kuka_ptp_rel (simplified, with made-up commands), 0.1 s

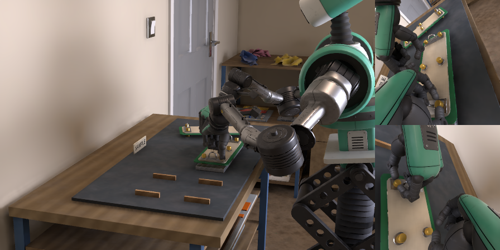R joints 49 31 -52 122 42 -81 16, 437 0 71, 7 -5 -100, 65 76 0, 2, tips 17 34 107, 18 58 108, 6 43 74, -10 40 66, -21 40 59. L joints 41 61 -46 130 74 -62 -13, 383 105 45, 0 0 -100, -37 93 0, 5, tips 18 -31 106, 19 -59 108, 6 -44 67, -10 -41 59, -21 -40 54. Torso joints 229. Base. Camera -4 1742 600, 28 -92 -26, -96 -29 1

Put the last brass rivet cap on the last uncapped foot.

R: PTP_REL {A1 -0.20, A2 0.14, A3 0.34, A4 -0.11, A5 0.51, A6 0.51, A7 -0.16}
R: GRIP(0.0)
R: SET_thumb({thumb_x 0.0, thumb_y 1.5, thumb_z 0.0})
R: SET_index({index_x 0.2, index_y -1.7, index_z 0.1})
L: PTP_REL {A1 0.52, A2 0.12, A3 0.43, A4 0.50, A5 0.54, A6 -0.66, A7 0.49}
L: GRIP(10.3)
L: SET_index({index_x -1.0, index_y -3.7, index_z -0.1})
L: SET_middle({middle_x 0.0, middle_y 0.0, middle_z 3.1})
L: SET_ring({ring_x 0.3, ring_y 0.3, ring_z 2.3})
L: SET_little({little_x -0.9, little_y -0.6, little_z 1.7})
